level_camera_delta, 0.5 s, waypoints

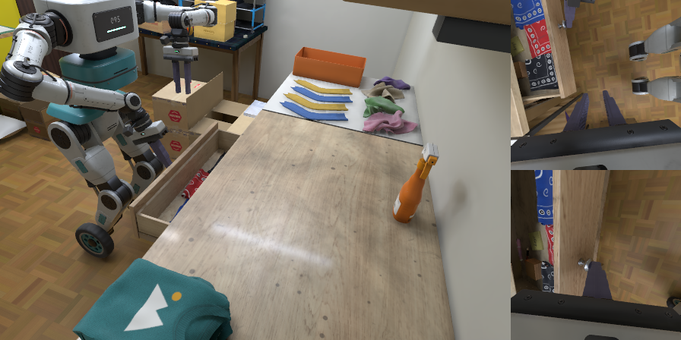R -252 709 980, 47 88 -8, -83 47 29, 0. L -247 539 1271, 6 98 -18, -94 11 33, 34. Base. Camera 1466, 5 58 81, 100 -9 0

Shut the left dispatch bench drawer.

R561501477496500487500 L501501500500500500500 B500500500
